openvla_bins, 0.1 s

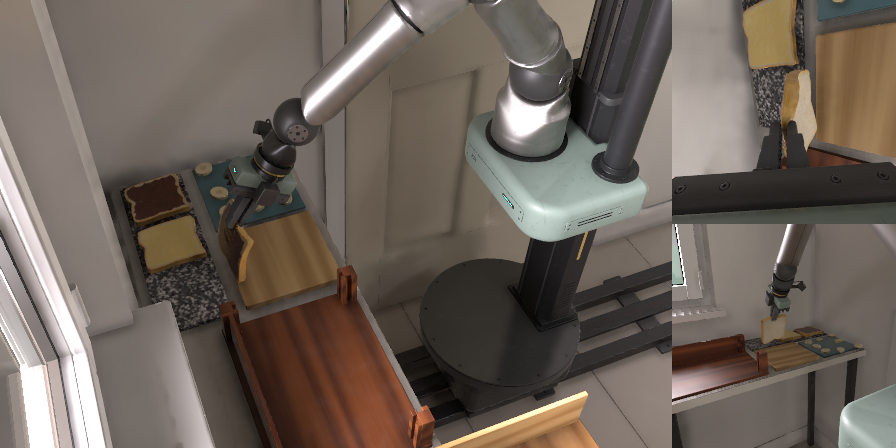R -176 -6 1354, -51 70 50, 78 14 61, 5. Base. Camera 1118, -1 -70 -72

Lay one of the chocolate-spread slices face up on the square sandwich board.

138 124 134 124 127 130 17 128 128 128
